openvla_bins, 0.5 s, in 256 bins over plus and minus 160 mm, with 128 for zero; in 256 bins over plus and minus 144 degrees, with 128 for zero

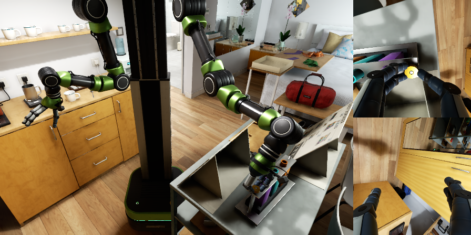R -644 30 989, -44 90 2, -29 -12 -95, 126, tips 0 -75 146, 12 74 147, -12 74 147. L 276 246 721, 2 84 54, -89 27 -37, 16, tips 0 18 143, 12 -16 145, -12 -15 146. Base. Camera 744, 0 -85 -53

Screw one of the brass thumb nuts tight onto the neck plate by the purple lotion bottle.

128 128 128 128 128 128 255 128 128 128 128 128 128 128 128 128 129 128 128 128 110 117 43 128 143 133 128 114 132 128 116 132 128 128 128
